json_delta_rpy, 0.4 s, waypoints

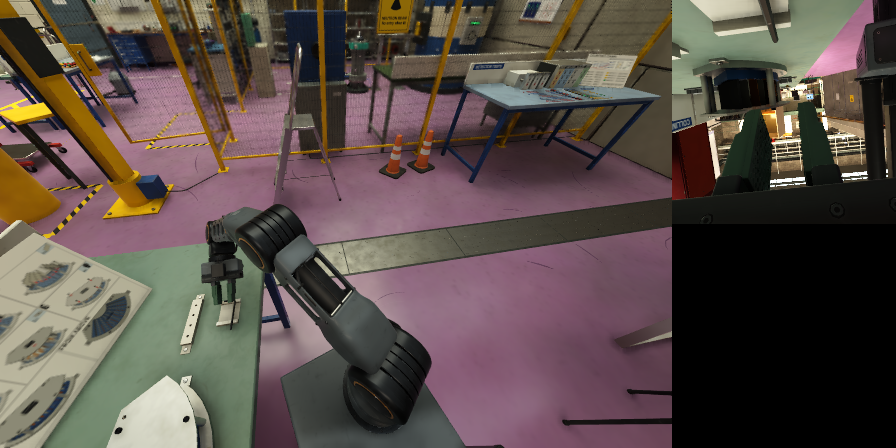R 411 274 92, -82 22 -52, -23 -97 -5, 24. Base. Camera 13 130 675, 63 -32 -71, -45 -89 0

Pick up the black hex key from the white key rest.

{"arm": {"position": {"x": 7.1, "y": -3.3, "z": -36.0}, "rotation": {"roll": -2.1, "pitch": 1.5, "yaw": -3.5}}}
